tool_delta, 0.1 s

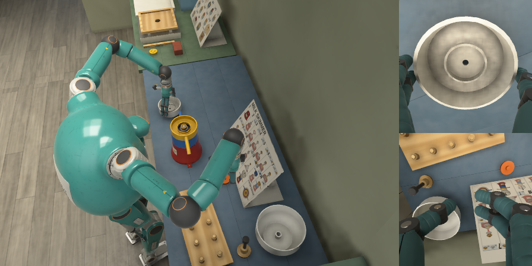R 75 1148 709, -1 100 0, -7 0 100, 24, tips 0 -21 145, 12 20 146, -12 20 146. L -228 1423 1363, 0 100 0, 31 0 95, 126, tips 0 73 145, 12 -76 146, -12 -74 146. Base. Camera 1470, -3 78 63, 100 4 0

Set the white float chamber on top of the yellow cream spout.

R500500500500500500501t500500500i500500500m500500500 L500500501500500500499t500499500i500505501m500505500
